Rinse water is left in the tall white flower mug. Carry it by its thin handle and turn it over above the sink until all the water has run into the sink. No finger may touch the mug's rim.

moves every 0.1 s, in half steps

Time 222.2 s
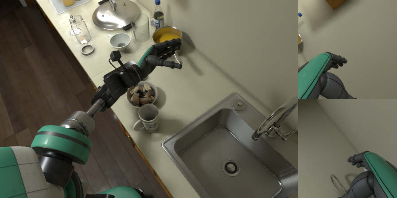C557 R501671226527497596589463474096t515488623i521606624m504606625r487607622l472604602e407741181 L509632376600493497496490401096t515512623i521394624m504394625r487393622l472396602e432704389

hold
R500494500e496490488 L497494501e512506491
R497478501e489466472 L497480501e534510472
R497460501e483442463 L497462501e552504454
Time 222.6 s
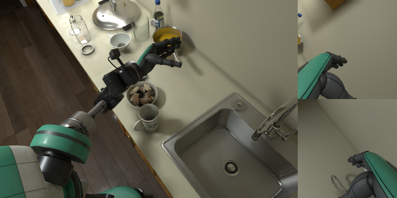C557 R501667226527497596589463474096t515488623i521606624m504606625r487607622l472604602e406738178 L509629377600493497496490401096t515512623i521394624m504394625r487393622l472396602e435705387

R496448500e484428464 L498446499e559492443
R498444499e489424465 L498440499e563482436
R500448500e491430473 L499446497e555480438
R503456499500500500500e490438482 L501456498e541480441
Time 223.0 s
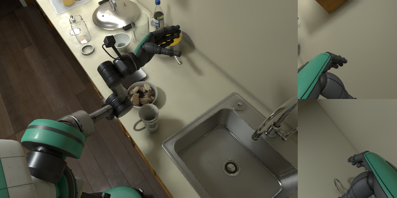C557 R501656226527497596589463474096t515488623i521606624m504606625r487607622l472604602e404723171 L508618376600493497496490401096t515512623i521394624m504394625r487393622l472396602e447701375

R503458499e490442486 L503458499e538480434
R500460500e490442486 L502458501e540480424
R500468500e485446490 L503468499e537484414
Re486464492 L503484499e532496414
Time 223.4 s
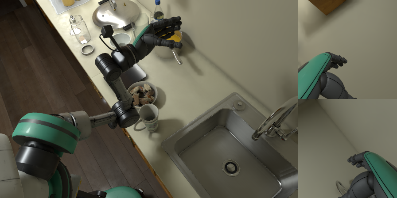C557 R501649226527498596589463474096t515488623i521606624m504606625r487607622l472604602e401712169 L509610376600493497496490401096t515512623i521394624m504394625r487393622l472396602e455697360

R503498499 L501496498e523502441
hold
hold
R499496502 L501498503
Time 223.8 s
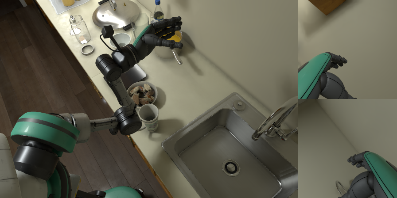C557 R501650226527497596589463474096t515488623i521606624m504606625r487607622l472604602e401710168 L509611376600493497496490401096t515512623i521394624m504394625r487393622l472396602e458697353

hold
Lt511493502i500495498m500498500
Lt543468499i502485493m500490498r500495498l499499499
Lt559437483i504470481m500476494r498486495l496494496
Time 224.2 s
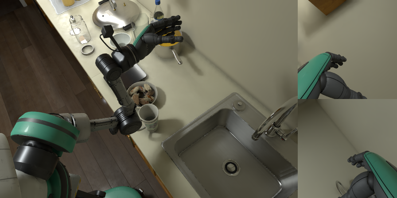C557 R501649226527497596589463474096t515488623i521606624m504606625r487607622l472604602e401710168 L509611376600493497496490401095t542496625i522385620m504388625r487391621l472396602e458697353

Lt546414463i505471479m500461483r496472485l492487489
Lt503412452i504475478m500465480r496470480l490485487
Lt484442466m501482487r497479484l492487487
Lt482475486i501496495m501491491r499493494
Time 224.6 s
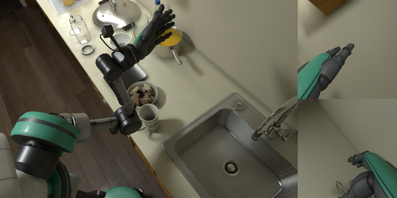C557 R501649226527497596589463474096t515488623i521606624m504606625r487607622l472604602e401710168 L509611376600493497496490401033t565402577i527356597m504351606r483359601l462383592e458697353

Lt489493498i500505504m500498498l497495495
Lt497499500i498526515m500513509r500508506l499500499
Lt501502501i497546510m500541516r502528513l501511506
Lt503504503i497550501m500553510r503547509l505533510
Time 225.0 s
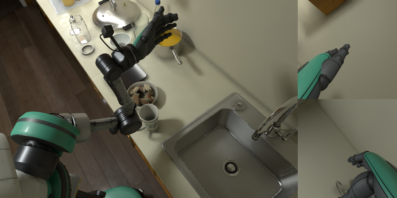C557 R501649226527497596589463474096t515488623i521606624m504606625r487607622l472604602e401710168 L509611376600493497496490401000t560400577i524394614m504376618r484377612l462387594e458697353

Lt505505503i499535491m500549497r503551498l506542503
Li500516493m500529492r502533493l505534496
Li500506496l502518494
Lm500505498r500505497
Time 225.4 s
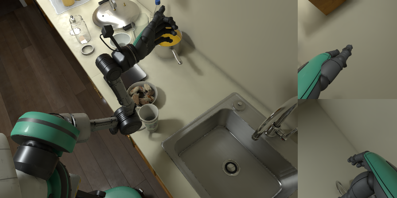C557 R501649226527497596589463474096t515488623i521606624m504606625r487607622l472604602e401710168 L509611376600493497496490401000t564404580i523419605m505414612r487420607l467428593e458697353

Li499506503m500507504r500506503l499505502
Li500507504m499507504r498507504l496507503
Li501507504m499507504r499507504l498510498
Li501507503m499508504r499507503l501511496
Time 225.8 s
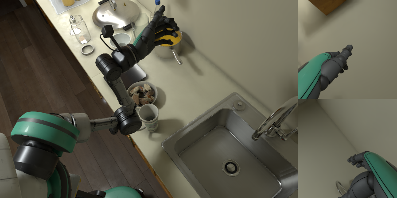C557 R501649226527497596589463474096t515488623i521606624m504606625r487607622l472604602e401710168 L509611376600493497496490401000t564404580i524426609m504422616r485427611l465437594e458697353

Li500507503m500508503r501507503l503510495
Li499507503m500508503r501507503l503509495
Li499507502m500509502r501508502l503509494
Li499508502m500510501r501508502l503508494
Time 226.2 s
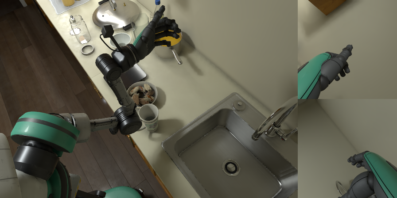C557 R501649226527497596589463474096t515488623i521606624m504606625r487607622l472604602e401710168 L509611376600493497496490401000t564404580i523435613m503432620r486436615l469449587e458697353

Li499508502m501511499r501508502l503507493
Li499508501m501512497r501508501l503506493
Li499508501m501512496r501508501l503506492
Li499508501m500512496r501508501l502505492
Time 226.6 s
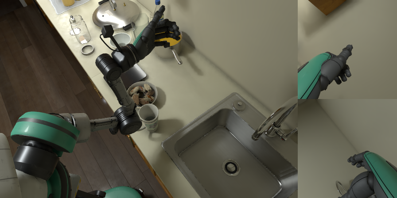C557 R501649226527497596589463474096t515488623i521606624m504606625r487607622l472604602e401710168 L509611376600493497496490401000t564404580i522445615m505447617r488446617l473457578e458697353

Li499508500m500511495r501507500l502504492
Li499509499m501510496l502504492
L509504494496494500500i499510497m501506497l501503492
L520510487489484503500i499510496r500501500l501502492
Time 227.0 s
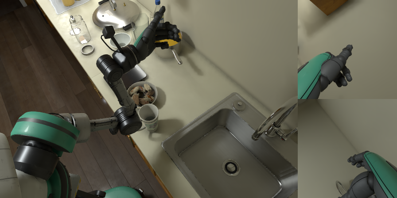C557 R501649226527497596589463474096t515488623i521606624m504606625r487607622l472604602e401710168 L510611376600493500499488401000t564404580i520456613m505458612r489452616l475461567e458697353

L529516480486476503500i499509495l501502492
L528522477486472503500l501501492
L525532475487466502500l501500492
L518540476487462502500i500501500l501500493
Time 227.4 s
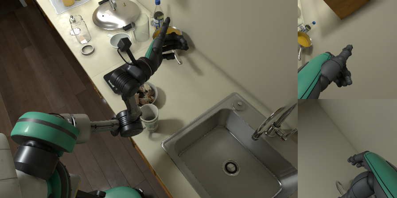C557 R501649226527497596589463474096t515488623i521606624m504606625r487607622l472604602e401710168 L515617372597496522521479404000t564404580i519463609m505458612r488452616l476462557e460697349

L505548477491460499500e497520470
L494556480497460498500l500501498e490536451
L482564484503460499500e478552441
L469572485506460501500e463562442
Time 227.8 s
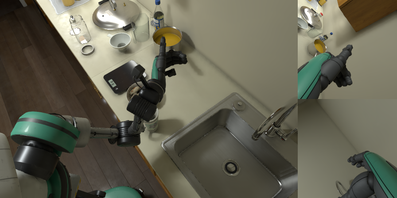C557 R501649226527497596589463474096t515488623i521606624m504606625r487607622l472604602e401710168 L513629369587496548546478414000t564404580i520463610m505458612r488452616l476463554e458703340

L456580487511462502500e445570445
L445586489514464504500e428574467
L438590494517466506500
L431592497519468507500
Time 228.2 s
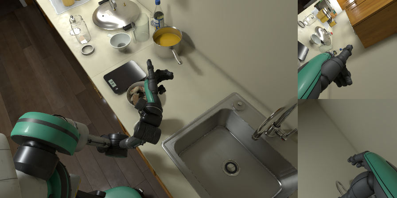C557 R501649226527497596589463474096t515488623i521606624m504606625r487607622l472604602e401710168 L501646367573492567567488426000t564404580i520463610m505458612r488452616l476463554e445717334

L429594501520472510500
L426592501517474511500e388548517
L426592501516478512500e382540504
L427592499513480513500e379530502
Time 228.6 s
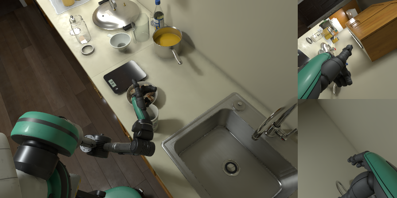C557 R501649226527498596589463474096t515488623i521606624m504606625r487607622l472604602e401710168 L486665368562488577578503438000t564404580i520463610m505458612r488452616l476463554e422728338

L428592502510482514500e380518510
L430592503509484512500e386506514
L431596504506488513500
L433596505500490514500
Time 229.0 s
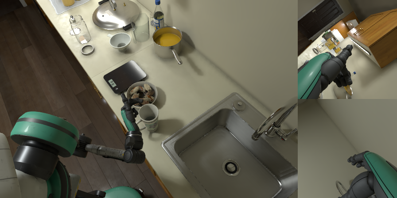C557 R501649226527497596589463474096t515488623i521606624m504606625r487607622l472604602e401710168 L471684368556488582583513446000t564404580i520463610m505458612r488452616l476463554e398730340

L436596505495490516500
L439596504490492515500
L442598502484494514500
L448598501478496512500
